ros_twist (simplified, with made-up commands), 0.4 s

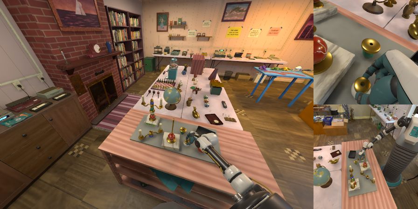R 449 -451 839, 18 36 -91, 90 -44 0, 16, tips 15 25 124, 15 66 126, 7 45 63, -10 43 56, -22 42 51. Base. Camera 73 -39 1556, 75 -31 -58, -38 -93 0

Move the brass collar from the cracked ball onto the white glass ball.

twist: {linear: {x: -0.001, y: 0.000, z: -0.005}, angular: {x: 0.00, y: 0.00, z: 0.00}}
gripper: {position: 0.033}
thumb: {thumb_x: -0.001, thumb_y: -0.034, thumb_z: 0.002}
index: {index_x: -0.001, index_y: 0.040, index_z: 0.002}
middle: {middle_x: -0.001, middle_y: -0.003, middle_z: 0.014}
ring: {ring_x: 0.001, ring_y: -0.002, ring_z: 0.008}
little: {little_x: -0.001, little_y: -0.001, little_z: 0.007}
cmd_vel: {linear: {x: 0.000, y: 0.000}, angular: {z: 0.000}}
